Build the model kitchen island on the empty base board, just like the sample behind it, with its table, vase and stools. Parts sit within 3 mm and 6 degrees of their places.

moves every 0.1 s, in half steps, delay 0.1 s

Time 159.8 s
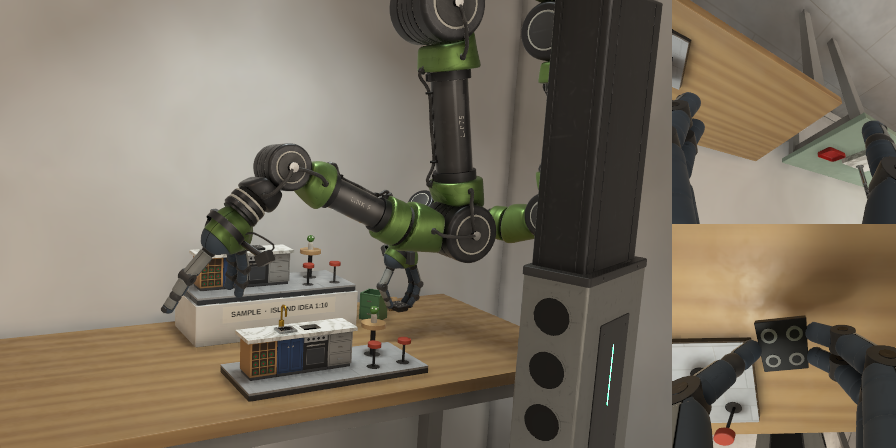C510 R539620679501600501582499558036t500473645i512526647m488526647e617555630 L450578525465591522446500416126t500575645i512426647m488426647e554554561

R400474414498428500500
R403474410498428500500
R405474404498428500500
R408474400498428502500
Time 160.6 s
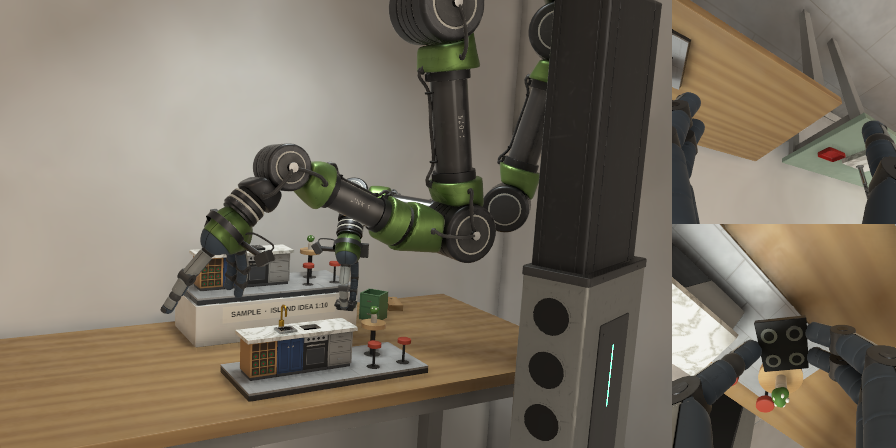C510 R507611647501600501510499599036t500473645i512526647m488526647e593554641 L450578525465591522446500416126t500575645i512426647m488426647e554554561

R433478391498434500500
R438482395498440500500
R449492408498448500500
R459500424498458500500
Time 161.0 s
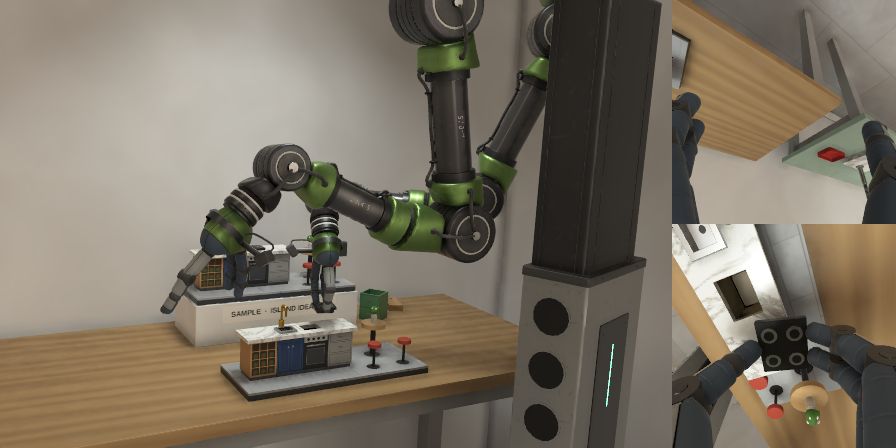C510 R495608629501600501472499596036t500473645i512526647m488526647e577549638 L450578525465591522446500416126t500575645i512426647m488426647e554554561

R473510445498468502500
R486514464498476502500
R496512483
R501506494500494500500
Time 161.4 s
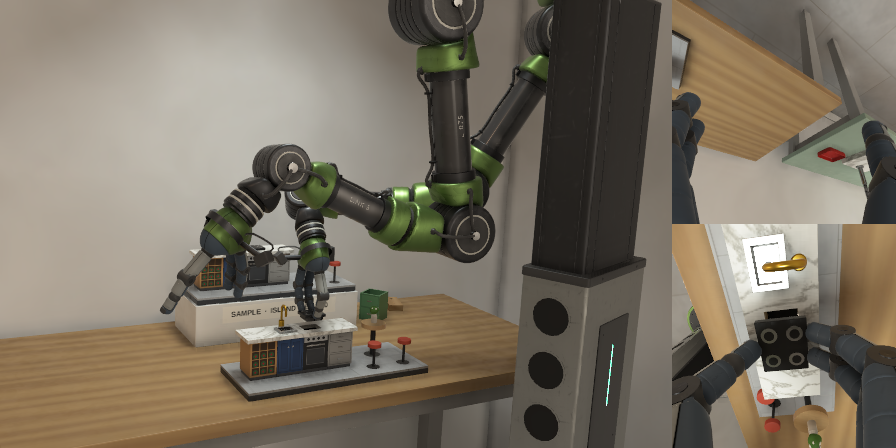C510 R490610619500600500455500589036t500473645i512526647m488526647e568545635 L450578525465591522446500416126t500575645i512426647m488426647e554554561

hold
hold
hold
R502504502500502500500
R502508504500504500500
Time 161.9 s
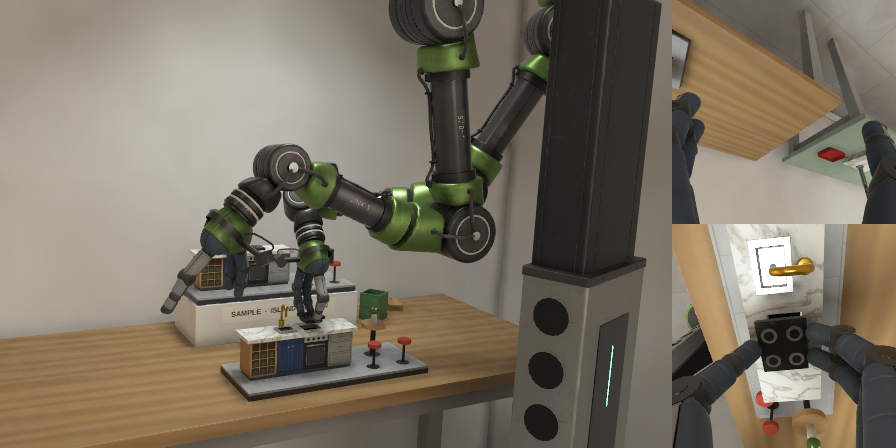C510 R490611619500600500453500588036t500473645i512526647m488526647e567544635 L450578525465591522446500416126t500575645i512426647m488426647e554554561

R502512504
R502512502
R502512502498502502500
R502512500
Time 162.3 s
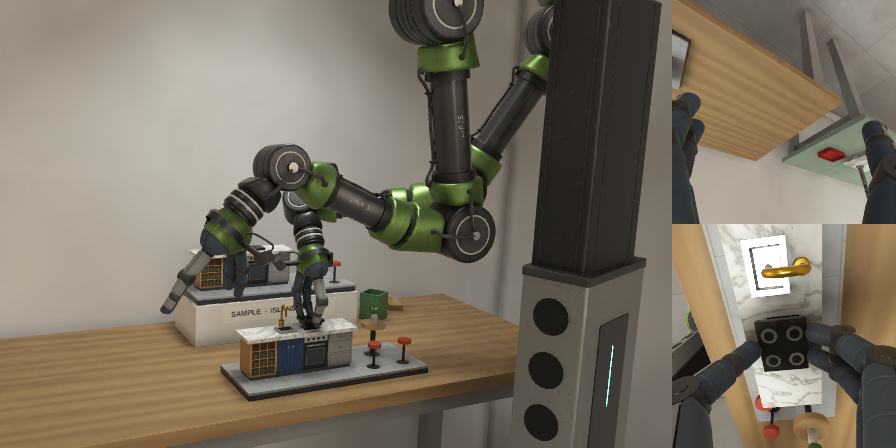C510 R489613619501600500455500589036t500473645i512526647m488526647e567544635 L450578525465591522446500416126t500575645i512426647m488426647e554554561

R504512500
R504510500500500500500
R504506500
hold
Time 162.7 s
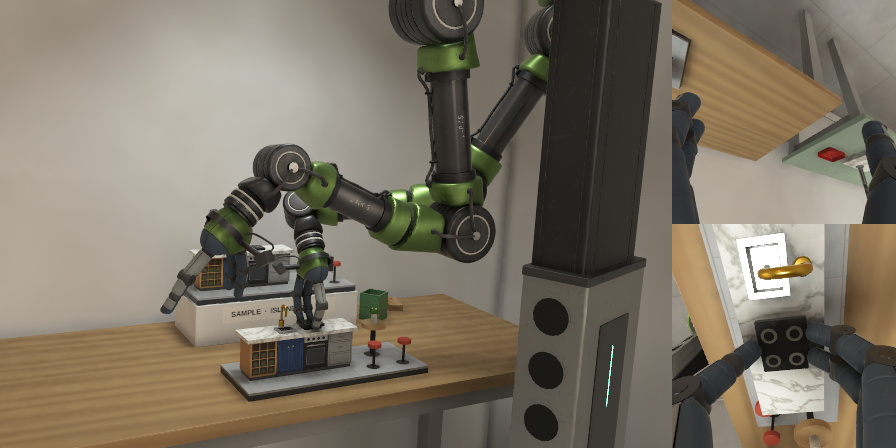C510 R489615619500600500455501589036t500473645i512526647m488526647e567544635 L450578525465591522446500416126t500575645i512426647m488426647e554554561

hold
Rm500494498
hold
hold
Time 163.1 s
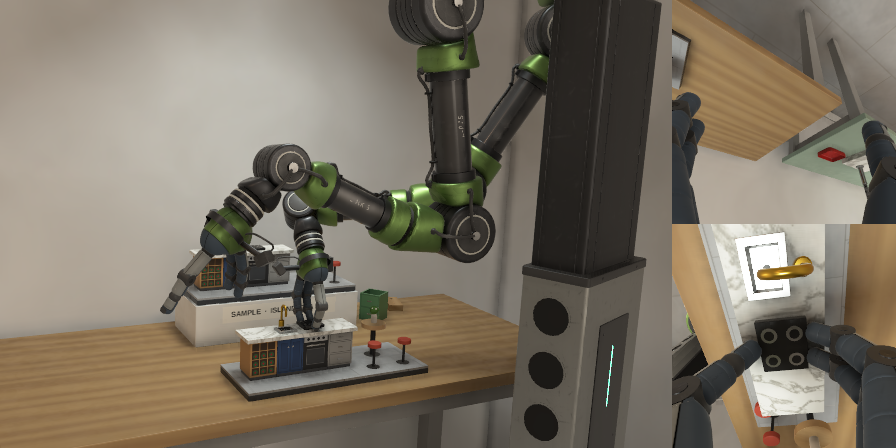C510 R489615619500600500455500589036t500473645i512525647m488526646e566544635 L450578525465591522446500416126t500575645i512426647m488426647e554554561

hold
hold
R504498500
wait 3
Rt500505499i500496499m500496499
R504498500500500502500t500502500i500499500m500499500
Rt500499500i500501500m500501500
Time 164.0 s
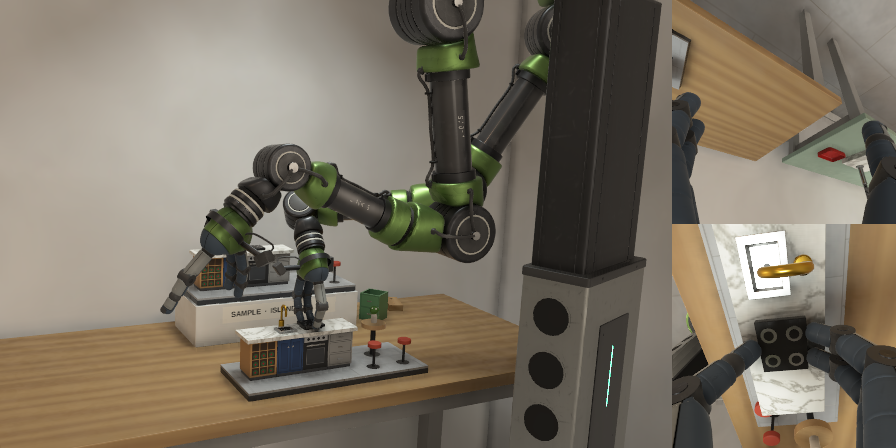C510 R490615619500600500455500589036t500472645i512525647m488526646e567544635 L450578525465591522446500416126t500575645i512426647m488426647e554554561

R504498500500500500500t500498500i500502500m500502500
Rt500497500i500503500m500503500
Rt500496500i500505500m500504500
Rt500488500i500513500m500512500
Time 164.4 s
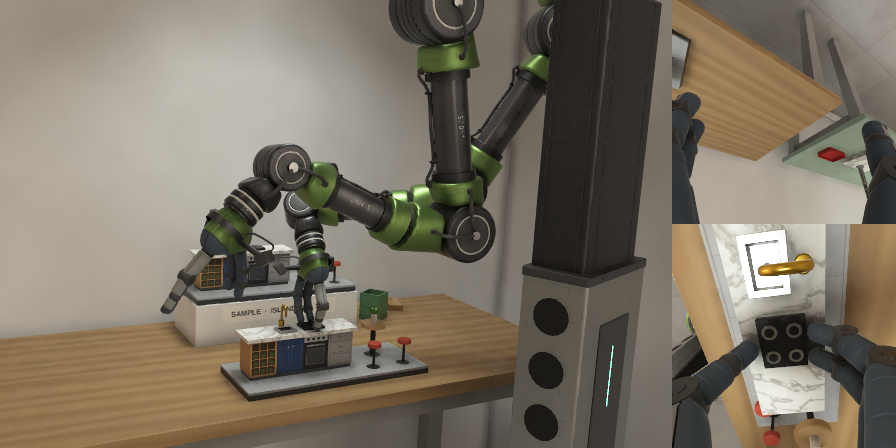C510 R490615619500600500455500589041t500470646i512528647m488528646e567544635 L450578525465591522446500416126t500575645i512426647m488426647e554554561

R502496500t500481500i500520500m500519500
R502484500t500475500i500525500m500525500
R502466502500504500500t500481500i500520500m500520500
R505446515500516500500
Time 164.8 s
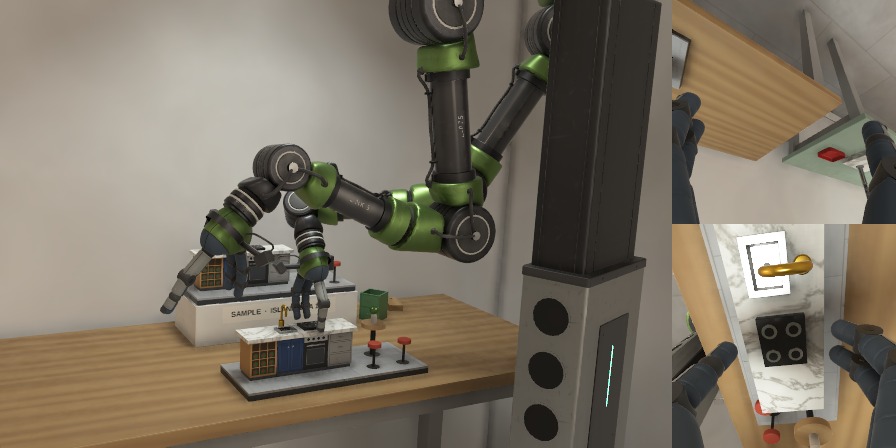C510 R490614619500600500455500589084t500448646i512550647m488549647e567544635 L450578525465591522446500416126t500575645i512426647m488426647e554554561

R505430529500532500500
R506414543500548500500m500502500
R507404551500558500500
R507402555502560500500
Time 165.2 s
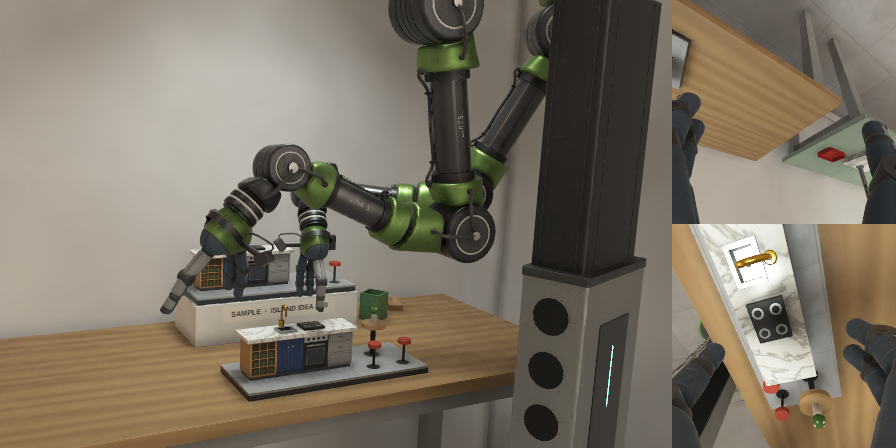C510 R490602624500600500474500596099t500441646i512558647m488557647e571546637 L450578525465591522446500416126t500575645i512426647m488426647e554554561

R509408553502558500500
R508420545500550500500
R506434537500542500500
R505450527500530500500
